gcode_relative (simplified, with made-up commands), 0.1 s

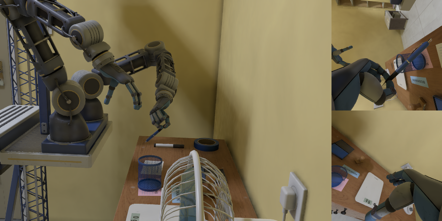R 436 -389 1117, 0 0 -100, 96 -28 0, 81, tips 13 -10 103, 18 89 104, 3 90 105, -11 90 102. L 555 -169 975, 41 -51 -76, 67 74 -13, 0, tips 15 -29 90, 16 -46 91, 5 -38 53, -8 -36 48. Camera 575 -1346 1350, -1 97 -25, 100 2 4

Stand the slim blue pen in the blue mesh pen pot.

T2 G91 G1 X-2.1 Y-16.6 Z8.3 A-2.7 B-2.8 C-1.5 S0.5
